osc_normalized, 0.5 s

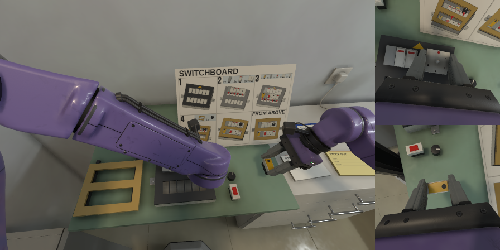R 351 -271 96, 1 50 -87, 100 0 1, 44. L 400 -51 89, 57 2 -82, 2 -100 0, 45. Base. Camera 128 -5 555, 65 -4 -76, -6 -100 0

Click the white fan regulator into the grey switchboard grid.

[0.000, 0.000, 0.000, 0.000, 0.000, 0.000, 0.28, -0.005, 0.002, -0.147, -0.001, 0.006, 0.019, 0.25, 0.000, 0.000, 0.000]
